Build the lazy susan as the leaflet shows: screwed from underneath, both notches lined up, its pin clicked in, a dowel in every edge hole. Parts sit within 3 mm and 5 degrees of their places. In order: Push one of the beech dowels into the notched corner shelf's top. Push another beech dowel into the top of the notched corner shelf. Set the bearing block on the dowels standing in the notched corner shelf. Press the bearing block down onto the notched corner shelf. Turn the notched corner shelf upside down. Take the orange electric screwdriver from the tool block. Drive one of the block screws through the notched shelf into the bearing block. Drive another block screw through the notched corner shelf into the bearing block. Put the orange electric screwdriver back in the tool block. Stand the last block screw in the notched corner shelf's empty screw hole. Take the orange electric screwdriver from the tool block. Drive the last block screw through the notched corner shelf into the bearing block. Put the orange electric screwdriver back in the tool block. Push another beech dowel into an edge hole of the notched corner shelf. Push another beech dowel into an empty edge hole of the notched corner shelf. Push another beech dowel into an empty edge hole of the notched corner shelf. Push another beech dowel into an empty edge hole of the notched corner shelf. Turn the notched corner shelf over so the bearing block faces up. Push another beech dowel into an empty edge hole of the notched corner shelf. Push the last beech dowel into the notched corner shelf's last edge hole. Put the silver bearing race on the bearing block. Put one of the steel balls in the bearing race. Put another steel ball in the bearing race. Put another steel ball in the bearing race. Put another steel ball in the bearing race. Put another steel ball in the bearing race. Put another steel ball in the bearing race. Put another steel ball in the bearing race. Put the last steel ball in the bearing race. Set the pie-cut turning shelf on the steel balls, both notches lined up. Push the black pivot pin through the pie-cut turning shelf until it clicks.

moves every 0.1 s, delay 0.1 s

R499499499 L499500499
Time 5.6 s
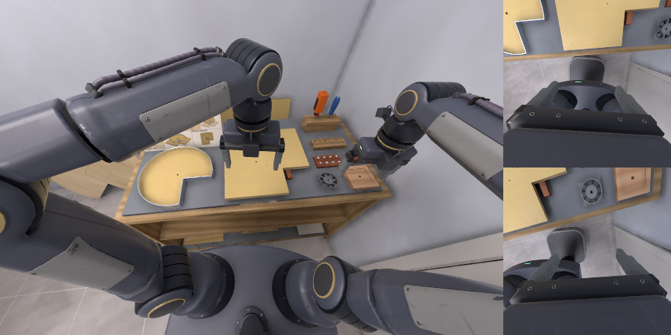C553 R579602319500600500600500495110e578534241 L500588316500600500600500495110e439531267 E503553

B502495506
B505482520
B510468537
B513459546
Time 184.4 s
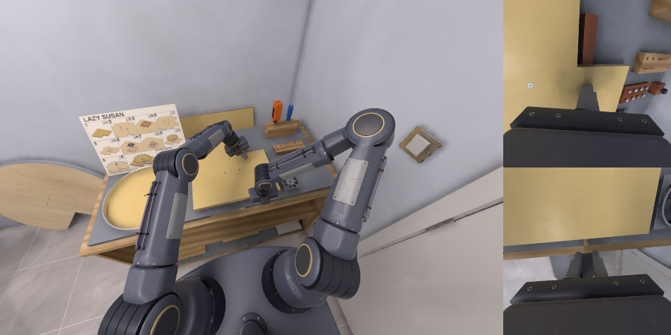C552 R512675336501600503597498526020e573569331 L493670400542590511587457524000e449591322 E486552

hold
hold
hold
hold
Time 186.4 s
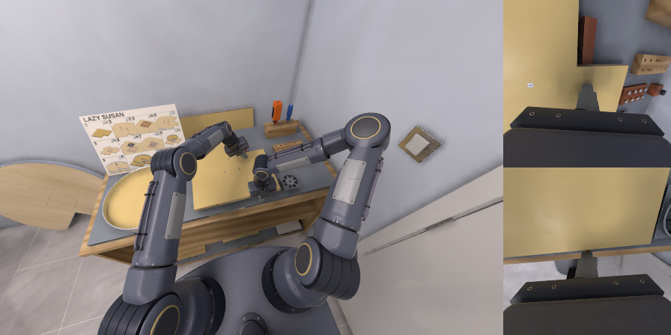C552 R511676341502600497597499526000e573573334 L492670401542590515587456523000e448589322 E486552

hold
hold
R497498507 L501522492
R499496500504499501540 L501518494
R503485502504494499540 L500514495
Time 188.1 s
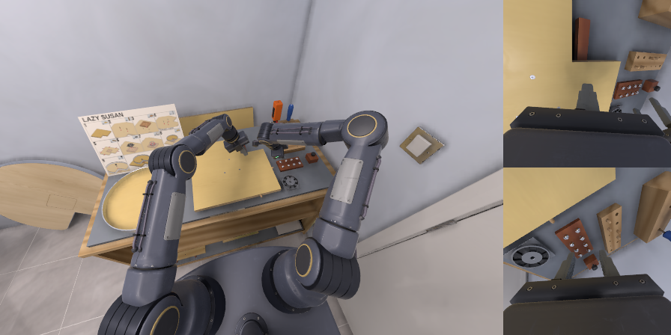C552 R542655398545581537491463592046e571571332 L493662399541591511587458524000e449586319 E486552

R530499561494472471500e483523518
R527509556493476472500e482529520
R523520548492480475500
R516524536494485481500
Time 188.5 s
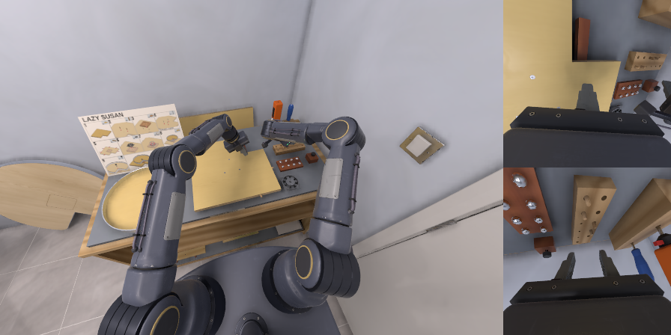C552 R554657423559564549447486583046e564581339 L493662399541591511587458524000e449586319 E486552

R510521523496490487500
R504512510498494493500
R500504503
hold
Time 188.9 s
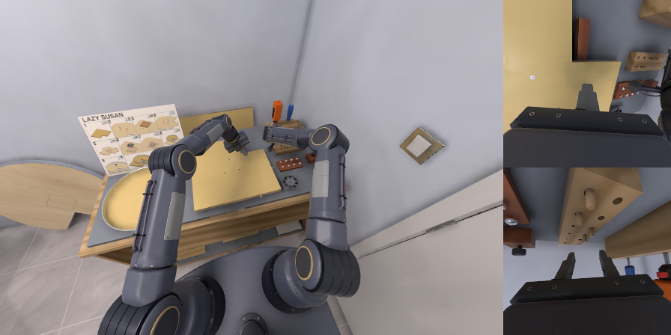C552 R559665432563557553435501576046e559591344 L493663398541591511587458524000e449586319 E486552

hold
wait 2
R499499497
R499499496
hold
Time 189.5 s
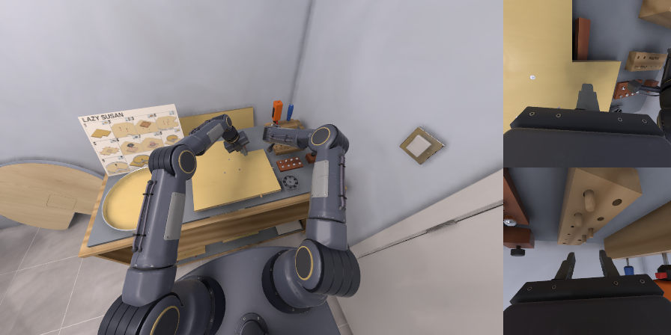C552 R558665432562557553435500576046e559591344 L493663398541591511587458524000e449586319 E486552

hold
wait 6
L499499498
hold
hold
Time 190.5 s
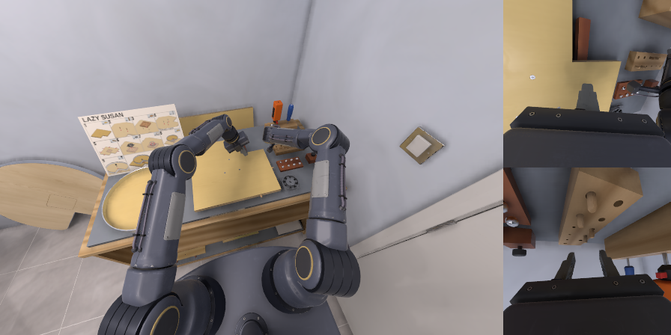C552 R558665431562557553435500576046e559591344 L492663398541591511587458524000e449586319 E486552

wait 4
R499507498501501500478
R499514498
R499516499
R500512499
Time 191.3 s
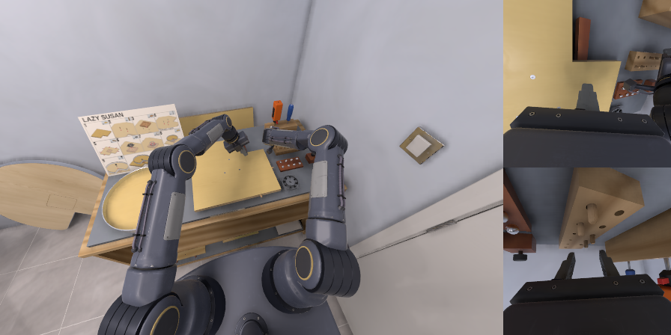C552 R558668431563557553436500577046e558593345 L492663398541591511587458524000e449586319 E486552

R500507498
hold
hold
R499499499
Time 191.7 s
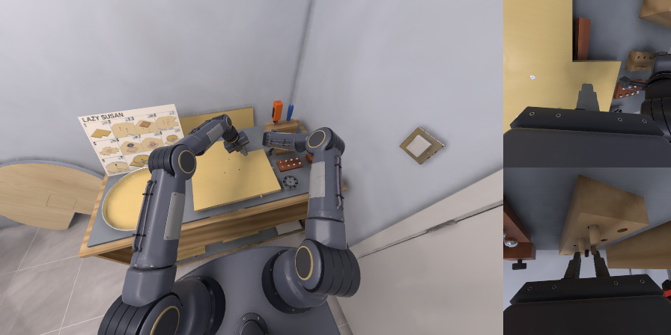C552 R558672431563557553436500577024e558595346 L492663398541591511587458524000e449586319 E486552

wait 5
R500498499
hold
hold
hold
R499498499500500500476
hold
hold
hold
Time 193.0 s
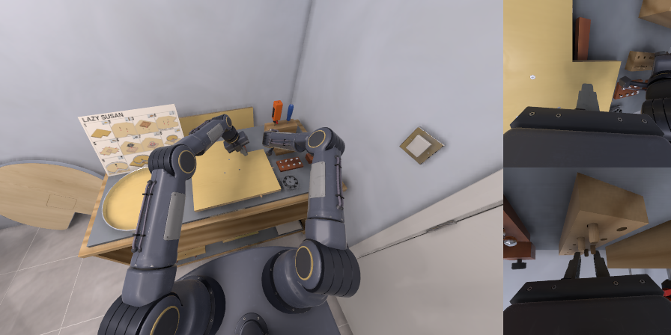C552 R558672431563557553436500577024e558595346 L492663398541591511587458524000e449586319 E486552

hold
hold
hold
hold
R499493498
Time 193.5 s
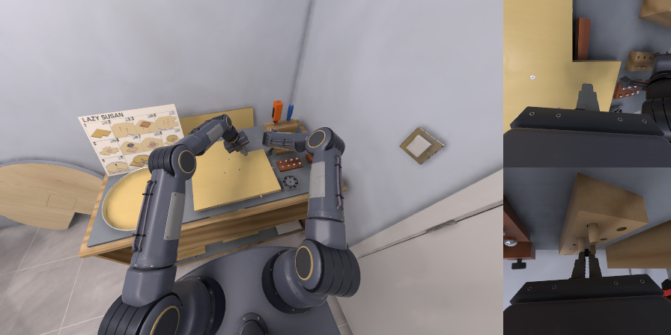C552 R558672431563557553436500577006e558595346 L492663398541591511587458524000e449586319 E486552

R498482497501500501500e505493497
R492472491503502505500
R484465480507506511500
R473463469511509517500
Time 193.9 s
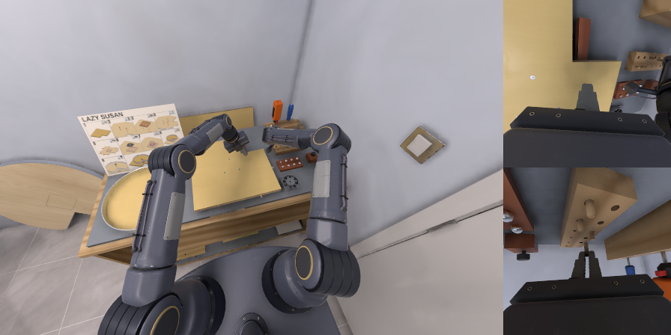C552 R556663429561559553438494578006e560590344 L492662398541591511587458524000e449586319 E486552

R465468459514511521500e511466483
R459479452514513524500e510473485
R456491448514515526500e507481488
R454498447513515527500e503487491
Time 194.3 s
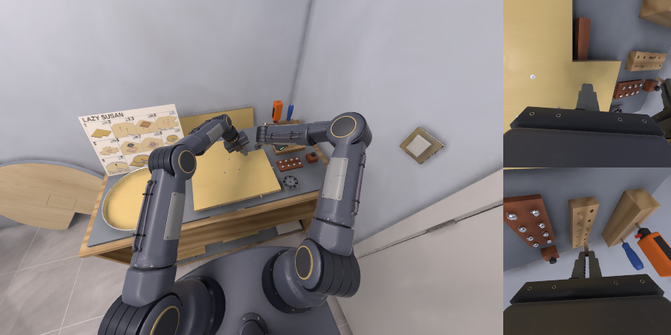C552 R541652411550566557459460582006e565575337 L492663398541591511587458524000e449586319 E486552

R454501447512515527500e501491494
R453501446510516528500e498493496 L492498497
R453501446509517529500e496496499 L480498494
R453501447508517528500e493499502 L465498490
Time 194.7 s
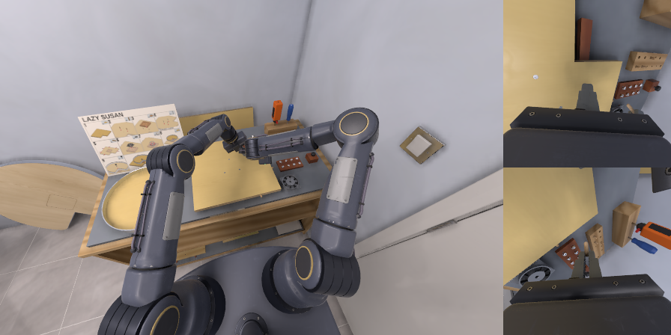C552 R521652389534573559499437578006e565570333 L490662398541591511587458524000e448585319 E486552

R453502446506517528500e489501504 L453497486
R452502445505517529500e485503506 L443497484
R452501445504518529500e481505508 L439497483
R454500447502518528500e476507509 L444502484
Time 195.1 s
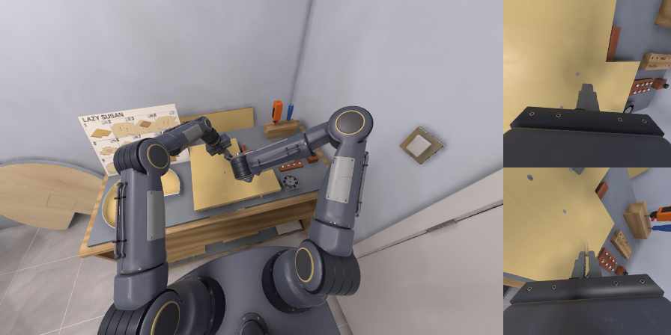C552 R502653366517578560544439567006e561570334 L470662392541590511587457524000e435578315 E486552

R453501446501518528500e470509510 L449509486
R454501447500518527500e464511510 L463515489
R454502446499519527500e458513510 L478519493
R457508449497518526500e455517509 L491517497
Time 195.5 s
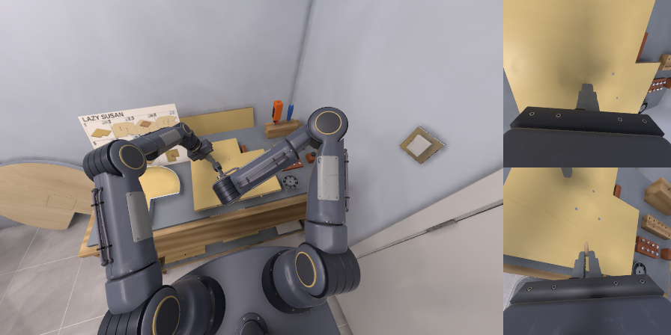C552 R482653343500581559580464549006e549573338 L451666387541590511587457524000e422576311 E486552

R460518452497517524500e450523508 L497513499
R467522461497514520500e454525505 L500510499
R476520472497511514500e465522503 L500513499
R487513485498507509500 L500515499
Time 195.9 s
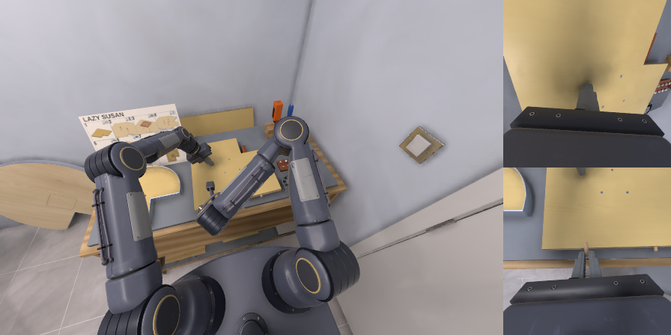C552 R466660325487582557595494529006e528581342 L449670388542590512587457523000e421579313 E486552

R495507494 L500516499
hold
hold
hold
hold
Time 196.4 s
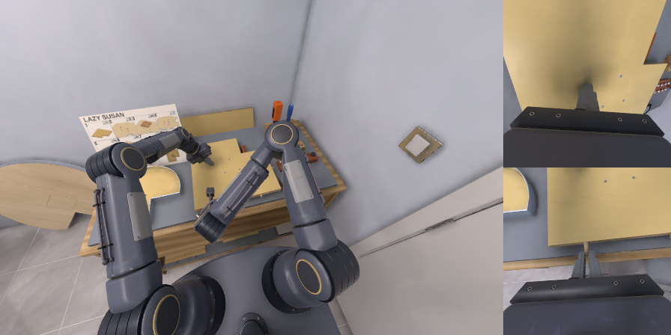C552 R464663323485581556597500525006e522586342 L449670388542590512587456524000e420579313 E486552

hold
R500500502
R500500503
hold
hold
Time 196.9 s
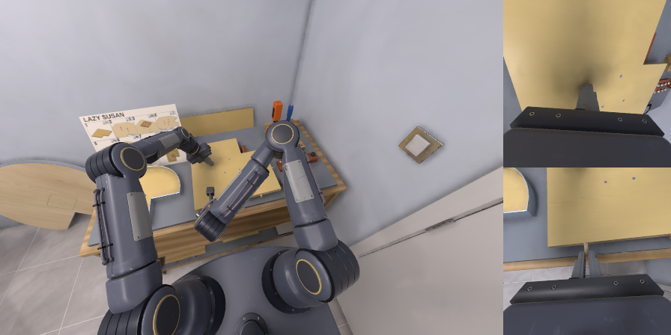C552 R464663323485581556597500525006e522586342 L449670388542590512587456524000e420579313 E486552

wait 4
R502510501499499500500
R503520502
R503525502499499500500
R502524502
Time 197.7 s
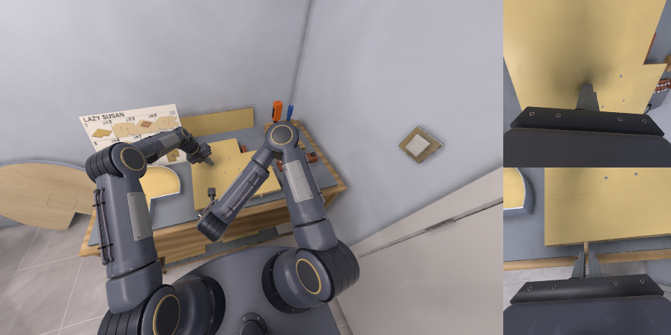C552 R464667324485582556597500526006e522588343 L449670388542590512587456524000e420579313 E486552

R501516506500499500500
R499508509
R498502510
R498500509
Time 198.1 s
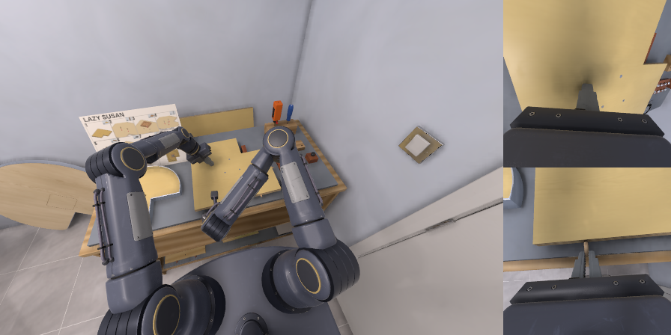C552 R465674326484582555596500527006e522592344 L449670388542590512587456524000e420579313 E486552

R499499506
hold
hold
hold
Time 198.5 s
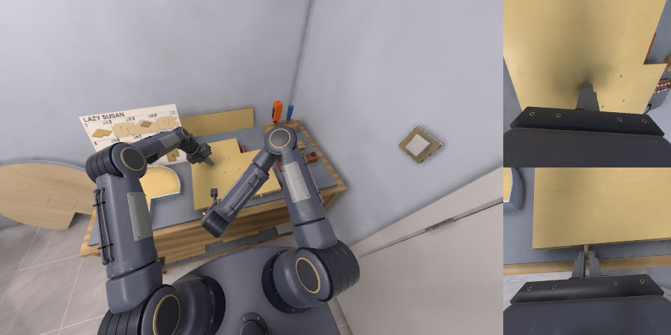C552 R464675328484582554596500528006e523592345 L449670388542590512587456524000e420579313 E486552

R500499502
Re501503501
hold
hold
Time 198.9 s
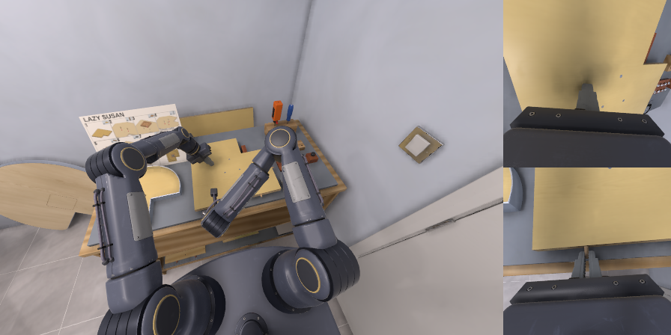C552 R464675328484582555596500528006e524592345 L449670388542590512587456524000e420579313 E486552

R500499501500500500514
hold
hold
hold
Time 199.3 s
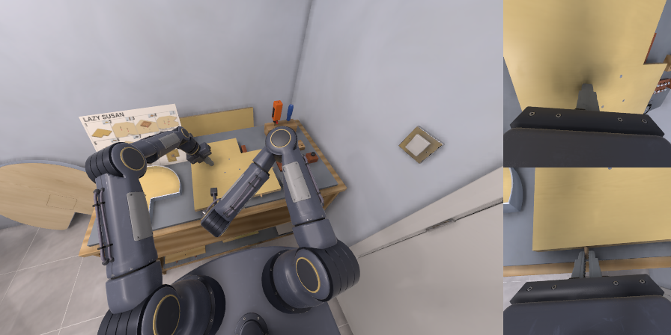C552 R464674329484582555596500528006e524593345 L449670388542590512587456524000e420579313 E486552

hold
hold
R501500498
R503500492498500499500
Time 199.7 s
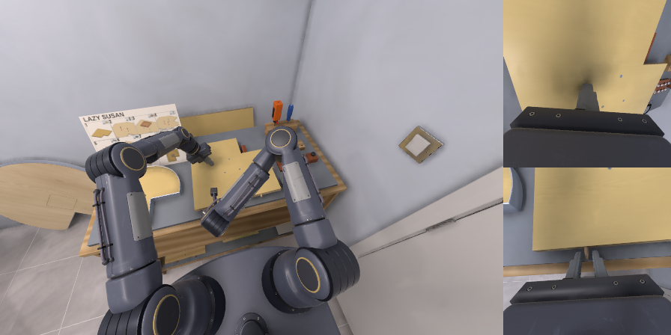C552 R464674329484582555596500527020e524592345 L449670388542590512587456524000e420579313 E486552

R504501486495500498500
R503502489486500496500
R502502495477500494500e528505507
R501502499471500492500e533511509
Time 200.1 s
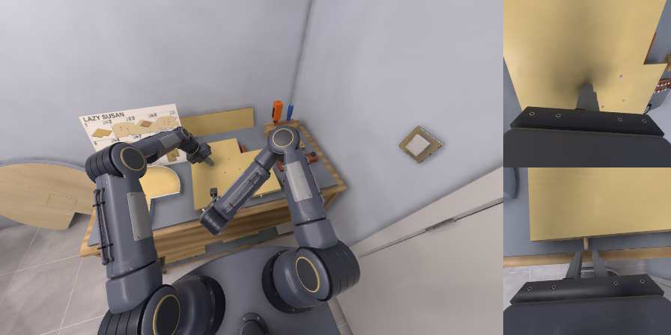C552 R465675324488590542596499528020e525592346 L449670388542590512587456524000e420579313 E486552

R500501498470500492500
R500500497476500494500
R500500498483500496500
R500500499491500498500
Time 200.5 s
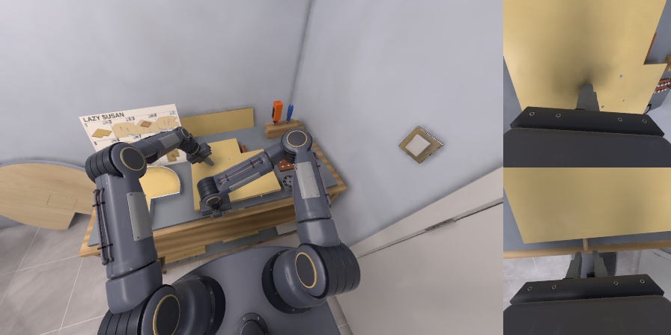C552 R465675323498600506596500528020e536597348 L449670388542590512587456523000e420579313 E486552

R500500500497500499480
hold
R501500500500500500500
hold
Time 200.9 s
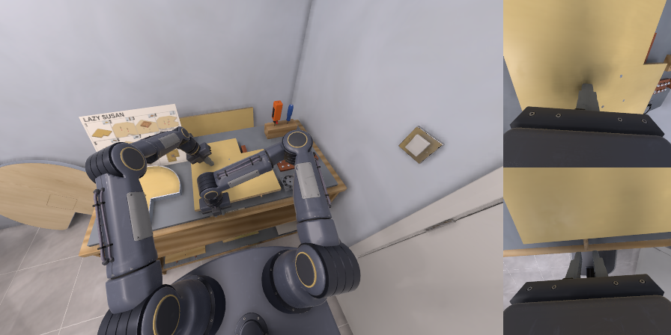C552 R465675323500600500596500528018e537599349 L449670388542590512587456523000e420579313 E486552

hold
hold
R499500501
R499501505 L501516498
R498501508e501505501 L501517498
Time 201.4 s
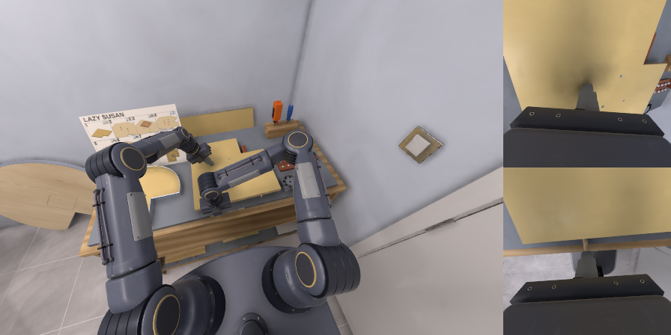C552 R465675323500600500596500528000e537599349 L449670388542590512587456523000e420579313 E486552

R498500510 L501518497
R497499511 L501518496
R497500514 L501519495
R496500516 L502520494
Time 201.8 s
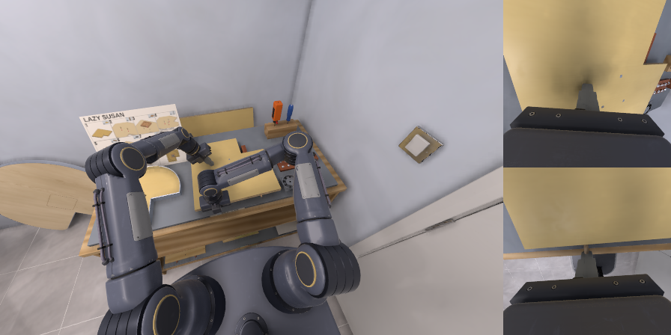C552 R465676326500600499596500528000e537601349 L449670388542590512587456524000e420579313 E486552

R496500518
R495500520 L502521493
R496500519 L503521492
R496499518 L503522491
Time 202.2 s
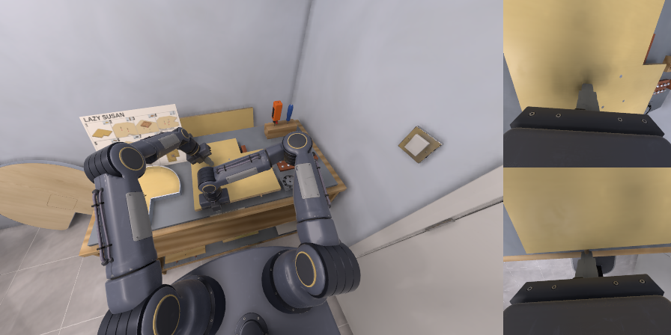C552 R464676328501600497596500529000e537601350 L449670389542590514587456523000e420579313 E486552

hold
hold
hold
hold
